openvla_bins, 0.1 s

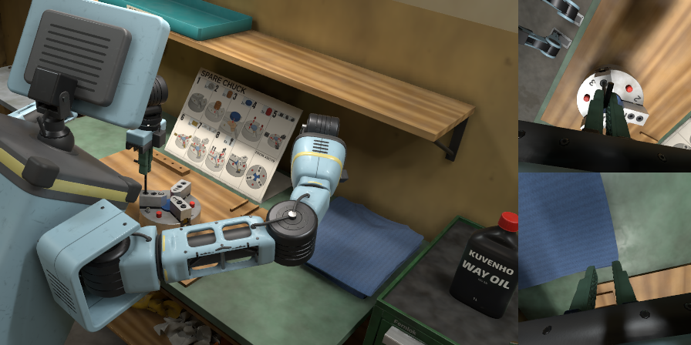R 120 84 1343, -11 86 50, -65 32 -69, 22. L -286 -11 1375, -14 85 51, 34 -44 83, 6. Base. Camera 893, 11 -86 -50

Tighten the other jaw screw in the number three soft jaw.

128 128 128 128 128 128 51 128 128 128 128 129 129 0 128 128 128
